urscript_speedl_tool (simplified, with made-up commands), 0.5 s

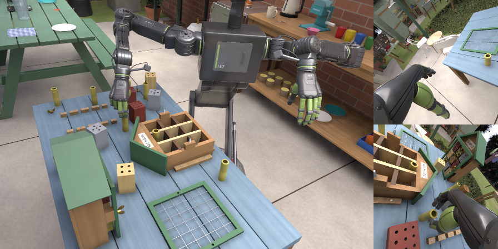R -210 670 960, 0 100 0, 0 0 -100, 33, tips 16 24 124, 23 73 125, 6 72 125, -10 40 65, -22 39 59. L 424 504 792, 0 100 0, -3 0 100, 96, tips 15 12 123, 21 -106 124, 4 -106 125, -13 -107 122, -28 -104 102. Base. Camera 771, 5 60 80, 100 -8 0

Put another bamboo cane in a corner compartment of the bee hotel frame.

right: speedl(in_tool([-0.002, 0.001, 0.030, 0.00, 0.00, 0.00]), a=5)
right: rq_move(153)
right: set_thumb([-0.002, -0.013, 0.003])
right: set_index([0.000, 0.001, 0.000])
right: set_middle([0.000, 0.004, 0.002])
right: set_ring([0.000, 0.000, 0.000])
right: set_little([0.000, 0.000, 0.002])
left: speedl(in_tool([0.000, 0.000, 0.000, 0.00, 0.00, 0.00]), a=5)
left: rq_move(0)
left: set_thumb([0.000, 0.000, 0.000])
left: set_index([0.000, 0.000, 0.000])
left: set_middle([0.000, 0.000, 0.000])
left: set_ring([0.000, 0.000, 0.000])
left: set_little([0.000, 0.000, 0.000])
set_base([0.000, 0.000, 0.000])
